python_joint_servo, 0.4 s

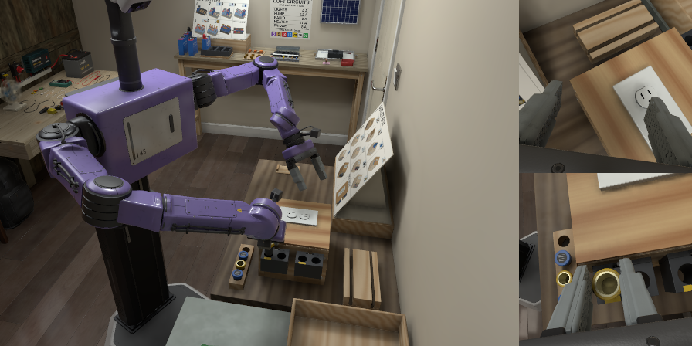R joints 91 19 74 72 113 75 -100, 522 31 181, -27 53 -80, 89 45 0, 30. L joints 109 83 62 131 41 60 32, 507 278 235, 63 -13 -76, -21 -98 0, 83. Torso joints 819. Base. Camera 1010 -668 934, -51 68 -54, 80 60 1
right.servo_j([1.591, 0.336, 1.284, 1.248, 1.967, 1.307, -1.748])
right.gripper.move(0.030)
left.servo_j([1.908, 1.453, 1.090, 2.292, 0.717, 1.054, 0.550])
left.gripper.move(0.083)
torso.move(0.819)
base.move(0.000, 0.000, 0.000)

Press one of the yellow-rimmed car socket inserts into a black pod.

right.servo_j([1.569, 0.333, 1.275, 1.246, 1.957, 1.282, -1.747])
right.gripper.move(0.000)
